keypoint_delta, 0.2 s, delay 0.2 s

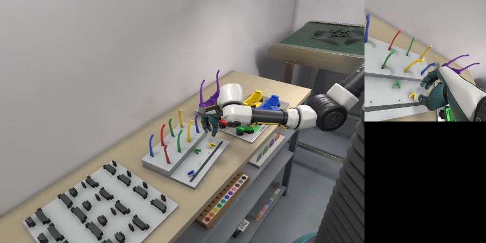R 60 610 808, 1 100 0, -49 0 87, 20, tips 15 29 124, 24 64 126, 6 65 126, -10 40 66, -21 39 59. Base. Camera 697, -5 56 82, 100 9 0

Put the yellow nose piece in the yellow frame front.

R498518499502499497498499505t500499500i500500500m500500500r500500500l500499499 B500500500
